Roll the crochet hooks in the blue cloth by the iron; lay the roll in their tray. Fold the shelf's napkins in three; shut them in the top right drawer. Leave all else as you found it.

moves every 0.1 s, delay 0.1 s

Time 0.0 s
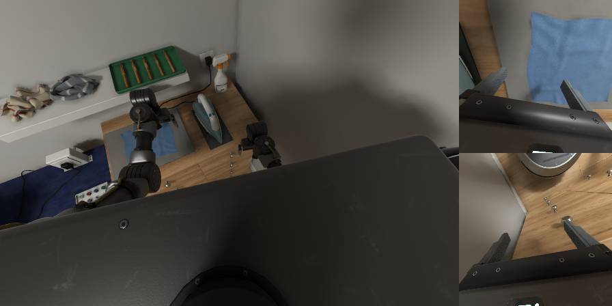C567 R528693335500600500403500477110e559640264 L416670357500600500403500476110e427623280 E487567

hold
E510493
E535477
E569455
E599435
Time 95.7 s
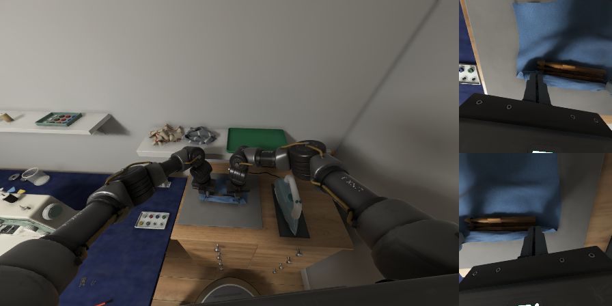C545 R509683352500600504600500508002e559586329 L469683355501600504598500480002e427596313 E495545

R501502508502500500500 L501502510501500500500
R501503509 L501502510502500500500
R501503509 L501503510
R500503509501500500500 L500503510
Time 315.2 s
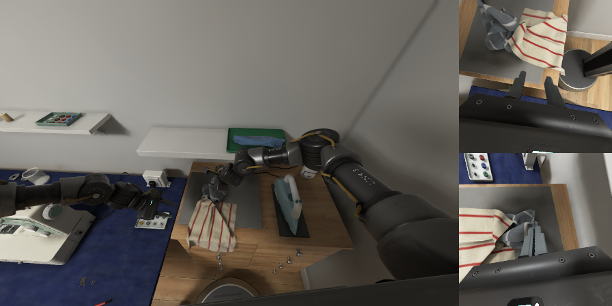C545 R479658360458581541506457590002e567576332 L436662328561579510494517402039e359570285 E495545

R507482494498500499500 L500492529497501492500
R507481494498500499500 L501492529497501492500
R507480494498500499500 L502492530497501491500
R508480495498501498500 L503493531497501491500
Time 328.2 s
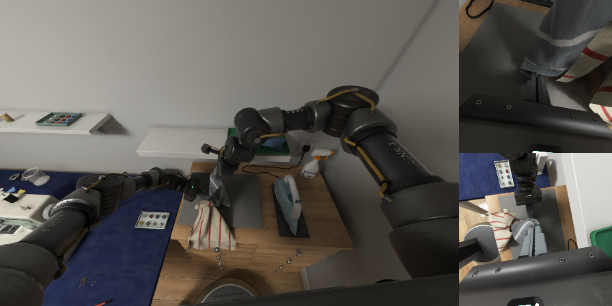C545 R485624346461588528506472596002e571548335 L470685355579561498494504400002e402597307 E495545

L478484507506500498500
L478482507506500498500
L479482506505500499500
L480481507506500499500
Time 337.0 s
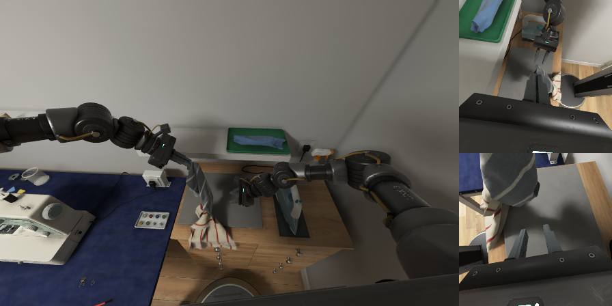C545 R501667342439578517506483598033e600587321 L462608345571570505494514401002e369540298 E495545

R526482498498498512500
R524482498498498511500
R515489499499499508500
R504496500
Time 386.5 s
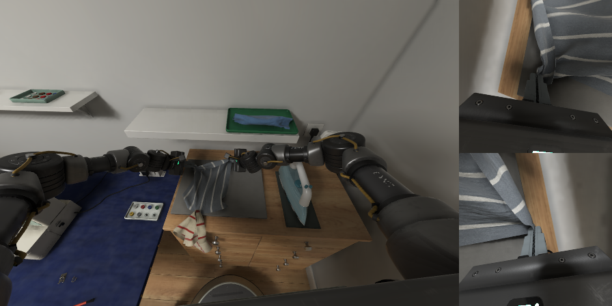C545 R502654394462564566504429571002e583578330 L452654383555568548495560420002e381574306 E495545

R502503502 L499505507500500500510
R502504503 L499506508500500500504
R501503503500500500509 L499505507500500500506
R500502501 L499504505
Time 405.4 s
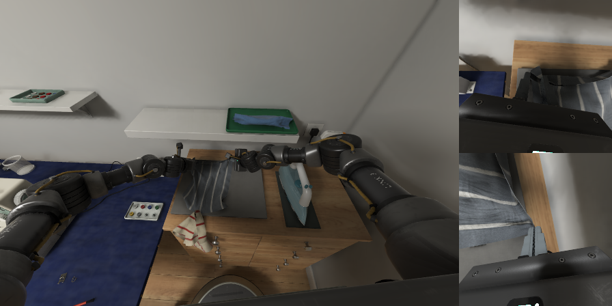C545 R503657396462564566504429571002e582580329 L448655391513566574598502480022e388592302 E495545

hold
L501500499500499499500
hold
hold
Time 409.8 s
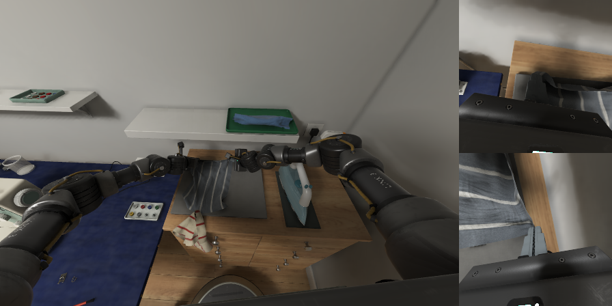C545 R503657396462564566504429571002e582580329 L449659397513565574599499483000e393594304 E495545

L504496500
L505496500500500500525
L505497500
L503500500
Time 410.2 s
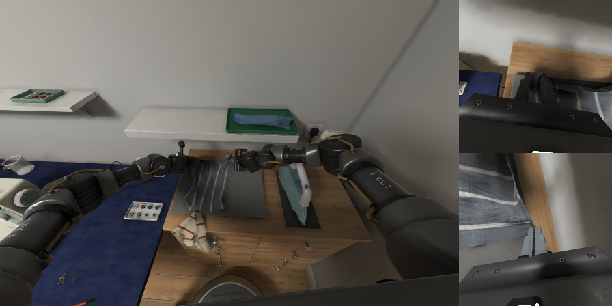C545 R503657396462564566504429571002e582580329 L451658397513565574599499483025e393594305 E495545

L502503501
L501506501
L500506501
L499506501
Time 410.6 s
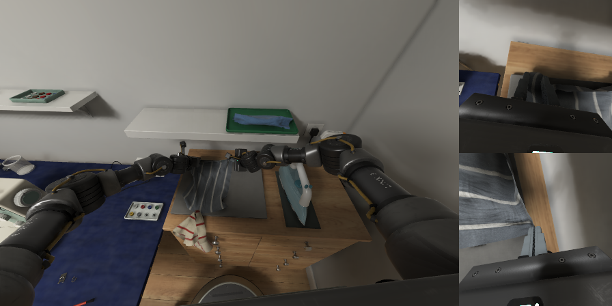C545 R503657396462564566504429571002e582580329 L452659397513566574599499483025e395595305 E495545

hold
hold
hold
hold
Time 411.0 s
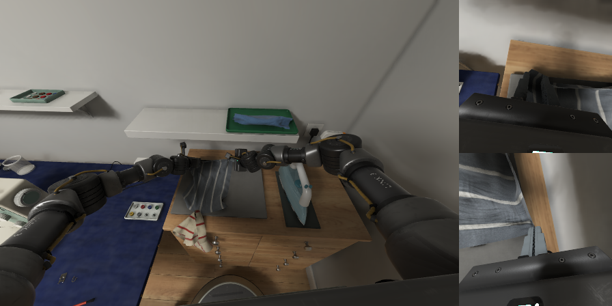C545 R503657396462564566504429571002e582580330 L452660398513565575599499483025e395595305 E495545

L500502500500500501496
hold
L499502500
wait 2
L499502500500500500496
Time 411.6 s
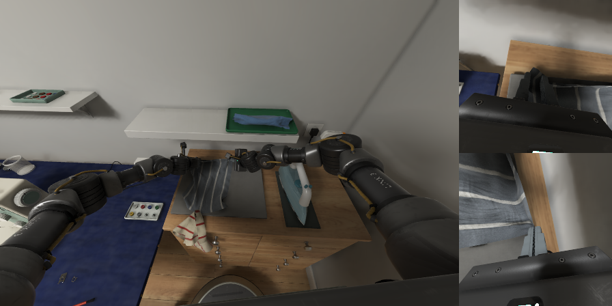C545 R503657397462564566504429571002e581580330 L452660398513565575599500483021e395595305 E495545

hold
L498502500
hold
L499502500499499500496
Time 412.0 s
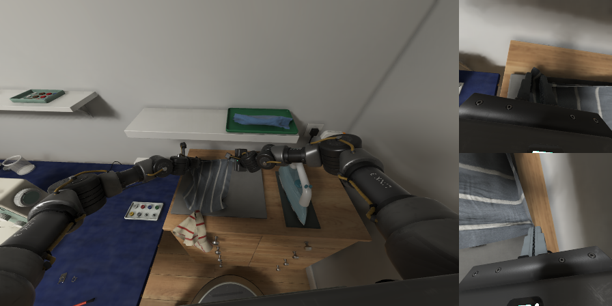C545 R503657397462564566504429571002e581580330 L451660398513565575599500483017e395595305 E495545

L498502500
hold
L499502500500500500497
hold
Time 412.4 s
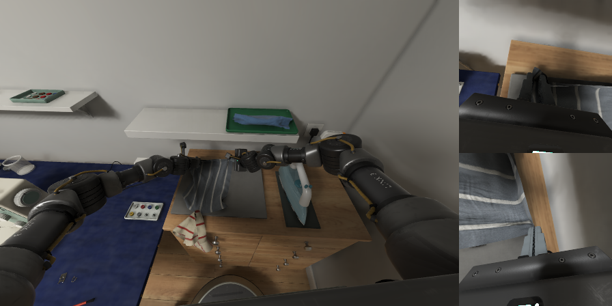C545 R503657397462564566504429571002e581580330 L451660398513565575599500484010e395595305 E495545

L499502500
L499502500499500500497
L498502500
L499502500499500500503
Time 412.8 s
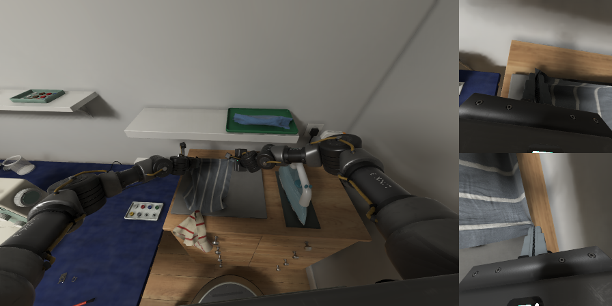C545 R503657397462564566504429571002e582580330 L451660398513565575599499484005e395595305 E495545

L499502500500500501497
hold
L498502500499500500497
L498502500499500500505
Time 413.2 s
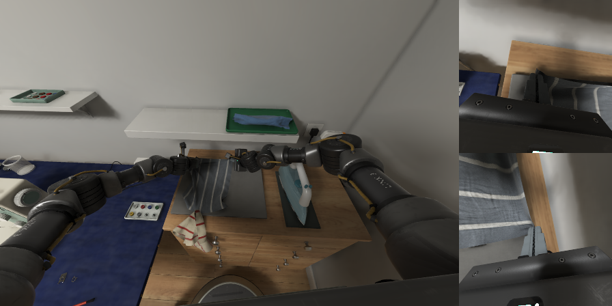C545 R503657397462564566504429571002e581580330 L451660398513565575599500483002e395595305 E495545

hold
L499502500500500500497
hold
hold
L499502500499500500504
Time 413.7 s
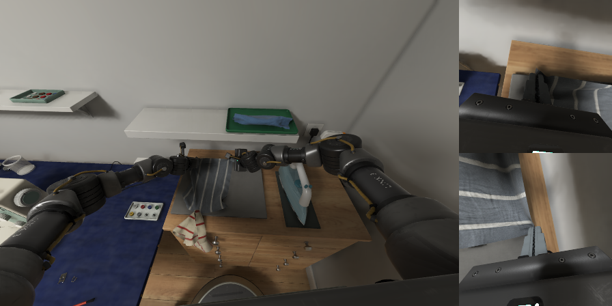C545 R503657397462564566504429571002e581580330 L451660398513565575599500483002e395595305 E495545

L499502500499500500504
hold
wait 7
R500499498 L498498497501500500500
R500497495 L498494494503500500500
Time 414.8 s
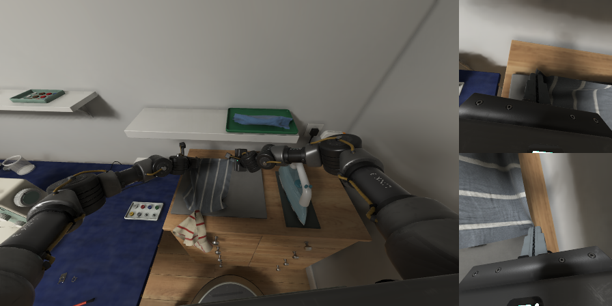C545 R503657397462564566504429571002e581580330 L451660398513565575599499483002e395595305 E495545

R499495491 L498489492505500499500
R499493488 L499487489506500499500
R500491486 L499487487506500499500
R499490486499501499500 L499489486506500499500
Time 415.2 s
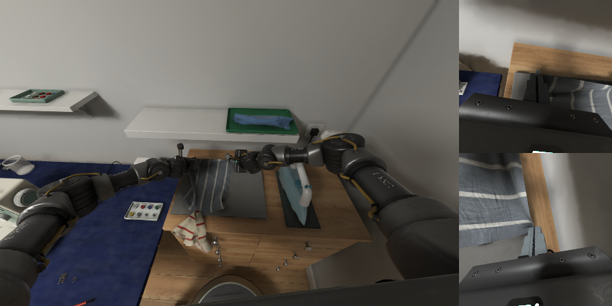C545 R503655392462564567504429571002e584578329 L450656394514560579599500483002e388595301 E495545

R499490485498501499500 L499490485506500499500
R498490484 L498491484505500499500
R498491483498500500500 L498492484505500499500
R499492483 L499492484505500499500
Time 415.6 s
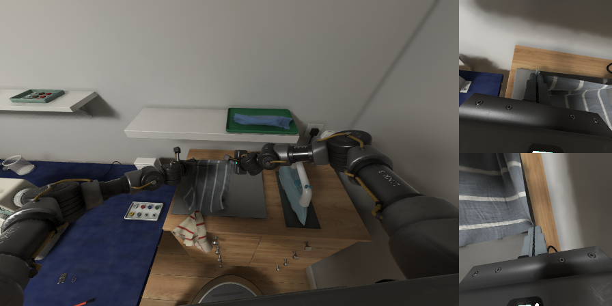C545 R502650386463566566505431572002e586576330 L449651387514553583599499483002e383595297 E495545

R499494482498501499500 L499493483504500500500
R499495482498501499500 L499493484503501500500
R498495482498501499500 L499494484
R498496481498501499500 L498495483501501500500
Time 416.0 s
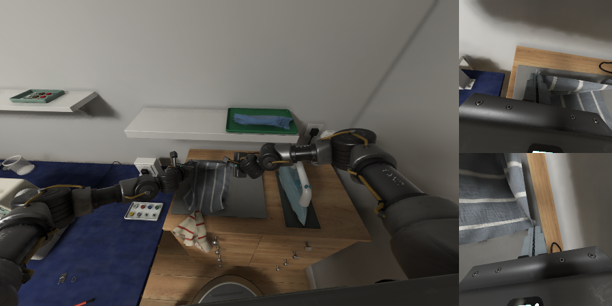C545 R501648378464568564505433574002e587575330 L449648380515549586598500483002e378595293 E495545

R497497481498501499500 L499496482501501500500
R498498481498501499500e496496502 L499496483502502500500
R498499481498500499500 L499497483
R498499481498500499500 L499499483501501499500
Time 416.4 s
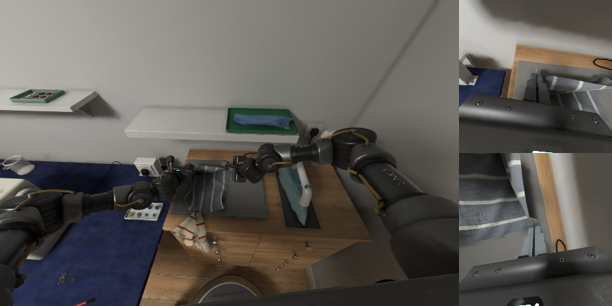C545 R501647370466570563505434575002e586574330 L448647373517547586598500481002e375595290 E495545

R498502481498501499500 L499501484501501499500
R499504482498501499500 L499502484500502500500e494500494
R499507483498501499500 L499505484e494501494
R498508482498501499500 L498507484500502500500e495503493
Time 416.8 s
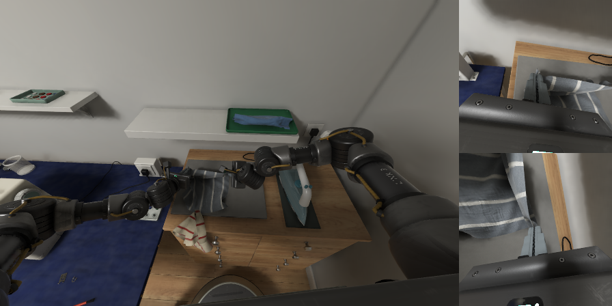C545 R500648363467572561505436577002e584575330 L448647366519547586598500479002e372596287 E495545

R498509483498501498500 L499509484
R498510483498501498500 L499508486500502500500
R499511484498501499500 L499510486499501501500
R500511486497501500500 L499511487498500501500
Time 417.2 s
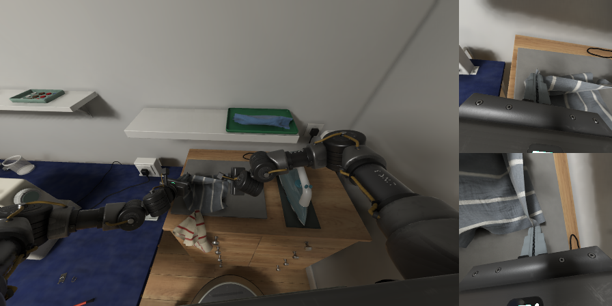C545 R499651356469574560504438578002e581577330 L447650361521547586597500477002e371597284 E495545

R500509489497500500500 L500509490
R500507491 L500507493498500500500
R499504495499500500500
hold
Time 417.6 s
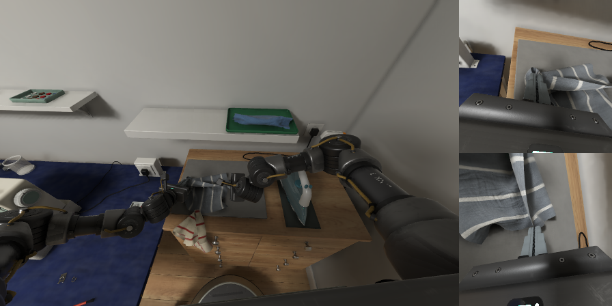C545 R499655351470576558505441580002e580581330 L447654356520550584597500477002e371599282 E495545

L500500500
hold
hold
R501500500
hold
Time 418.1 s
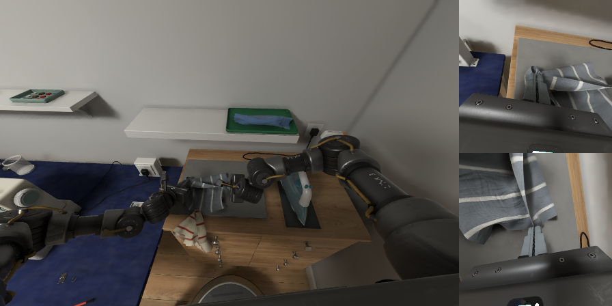C545 R499655351470576558505441581002e580581330 L447654356520550584597500477002e371599282 E495545

R500497503 L500497503
R500492507501499501500 L501493507501500500500
R501488512 L501490512
R501487515501499501500 L501488515501499500500
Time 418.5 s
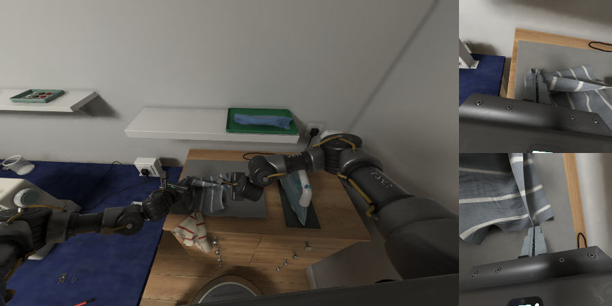C545 R499652354469575558505440580002e582579330 L447652359520549585597500477002e371598284 E495545

R502487518502499501500 L501487517501499500500
R502488520503499501500 L501489518501499500500
R501491520 L501492519
R501494520502499501500 L501494519501500499500
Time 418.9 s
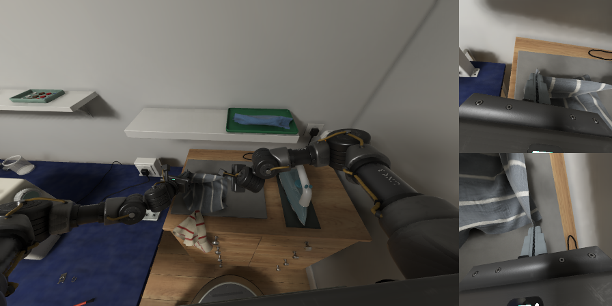C545 R500648362467573560505438578002e584575330 L448647366519548586598500478002e372595287 E495545

R502497521503499501500 L501498519501499499500
R502500521503499501500 L501500520500498500500
R502502521502499501500 L502502520499498501500
R502503522502499501500 L502503521e511496513
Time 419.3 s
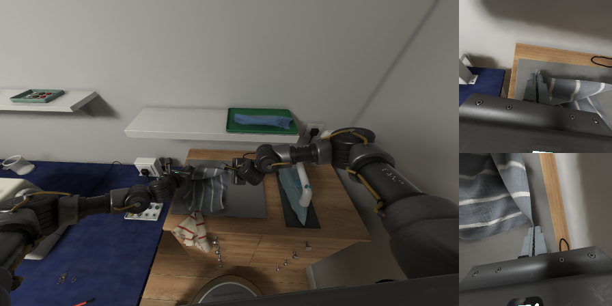C545 R500647371466571562504435576002e586574330 L448647375518548586598500480002e375595291 E495545

R502503522503499501500 L501505520499498500500
R502504522503499501500 L501505520498498500500
R502505521502500501500 L501505520498498500500
R501505521502500501500 L501506520
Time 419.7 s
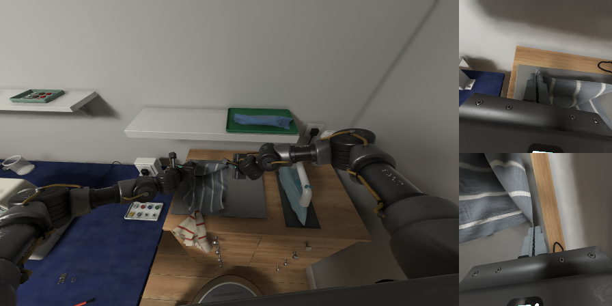C545 R501649380464568564504433574002e586575330 L449650383516549586598499482002e380594296 E495545

R501506521502499501500 L501507519497499501500
R501507520502499501500 L501509518494499501500
R502508520502499501500 L501510518493500501500
R502509520503499501500 L501510517493500501500
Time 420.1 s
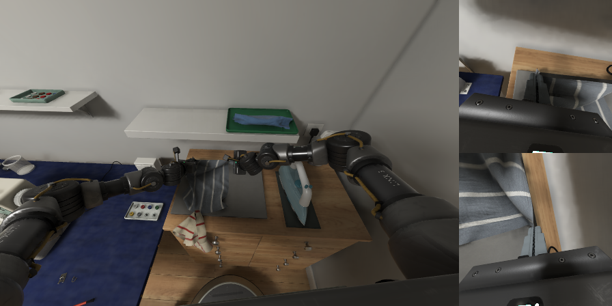C545 R501652389462566565504431572002e585577330 L449653391514555582599499483002e386594300 E495545

R502509519503500500500 L501509517494500501500
R501509518 L501509517494500501500
R500507515501501499500 L501508515496500501500
R501505512501501499500 L500506511497500501500
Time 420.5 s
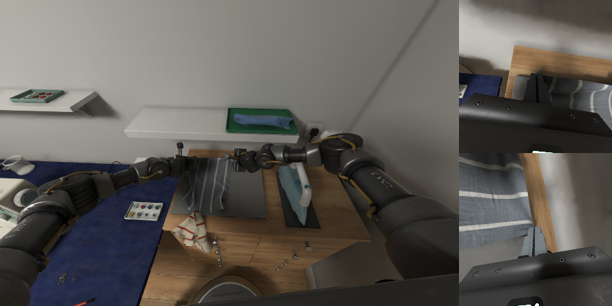C545 R502656397463564567504429570002e581580330 L450657398514562578599499483002e393594304 E495545

R501502506 L500503506
R501500502501500500500
hold
R500500500
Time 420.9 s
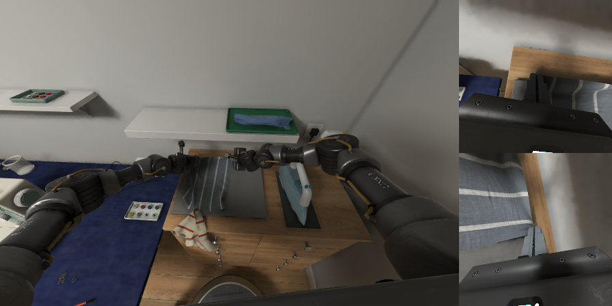C545 R502656398463563568504428569002e580580330 L450658400513563577599500483002e394594305 E495545

hold
hold
R500500500500500500520 L500500500500500500520
hold
hold
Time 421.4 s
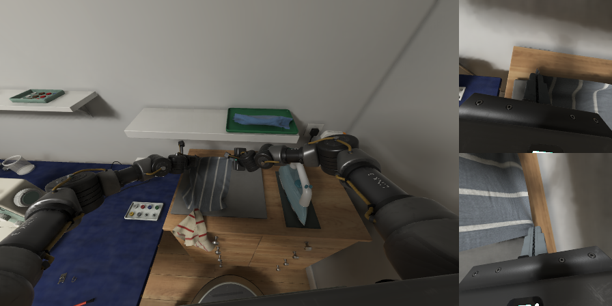C545 R502657398463563568504428569009e580580330 L450658400513563577599500483007e394594305 E495545

hold
hold
hold
hold
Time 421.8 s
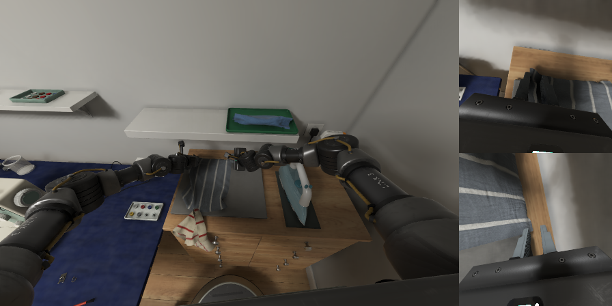C545 R502657398463563568504428569022e580580330 L450658400513563577599500483022e394594305 E495545

hold
R506497495 L498496493503500500500
R512494491 L496493485505500499500
R511491485498501500500 L495490476506501499500
R507489479497501499500 L495489469505503499500
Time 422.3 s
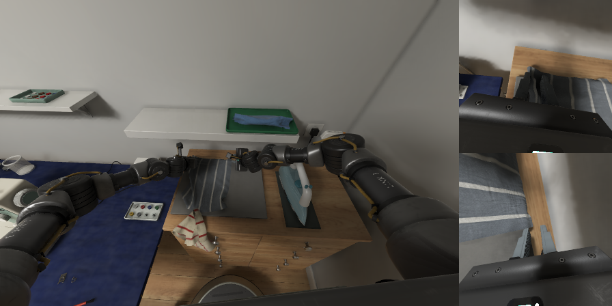C545 R505655396464564568504428569022e583579329 L449656396514559580599500483022e391594303 E495545

R502488473495500499500 L494490464503505500500
R500488470494501499503 L494491463500506500503
R499488469493501499500 L496492463499507500500
R499488469493501499500 L496492466499507500500
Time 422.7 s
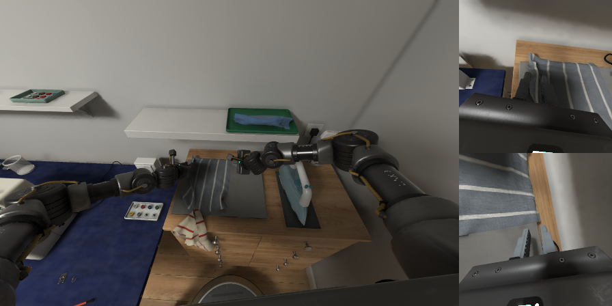C545 R506650383465570563505434575022e589574329 L446652379521557580597500475025e376592293 E495545

R499489471493501499500e501487503 L497493470499508501500
R498492473493501500500 L498494475498510502500
R497493475492500500500 L498495479498513504500
R497494476492500500500 L498495481498514505500
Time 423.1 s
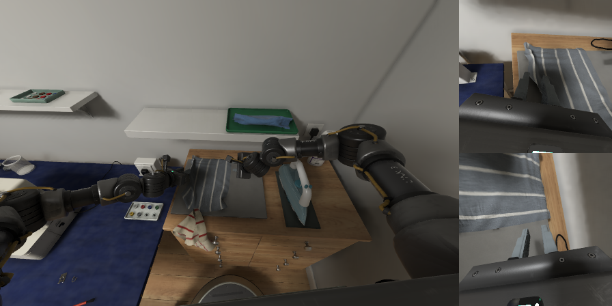C545 R505646371466576556505442581025e590570330 L445649368530559575592503461025e368588288 E495545

R497494477492500500500 L499495483497515505500
R497495477492500500500 L499495483497515505500
R496494478491500501500 L498495485497515506500e491481499
R496495479491500500500 L499496485497515506500e492481500
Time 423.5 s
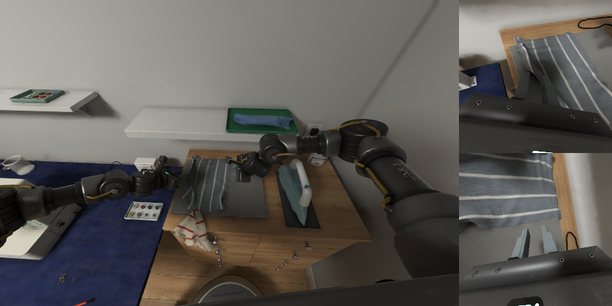C545 R504644363466581548506450587025e589568331 L445647362539564567583507445025e364583286 E495545

R496496480492500500500 L499495486497515505500e494483500
R496496480492500500500 L499496485497515505500e494485499
R496496480492500501500 L499495485498514505500
R497496480492500501503 L499495485498514505500
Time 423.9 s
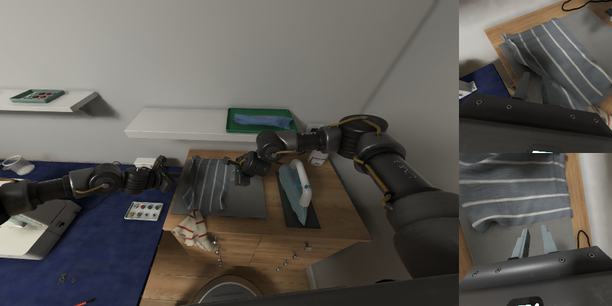C545 R502642354465586537506462592025e587564332 L444645355548570554567511426025e361575286 E495545

R497497479492500501500 L499495484497515506500
R496497479492500501500 L498495483497515506500
R496497479492499501500 L498495483497515505500
R496497480493499501500 L497495483497514505503
